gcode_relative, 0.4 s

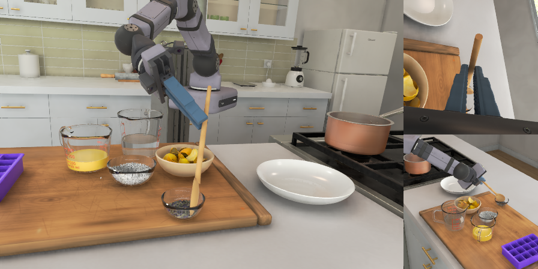R 354 -573 167, 83 -20 -53, 28 -66 69, 10. Camera 630 -1089 303, -44 85 -27, 88 48 6

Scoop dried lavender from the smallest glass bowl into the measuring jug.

G91 G1 X3.9 Y3.2 Z1.2 A-3.7 B12.1 C9.4 S0.0
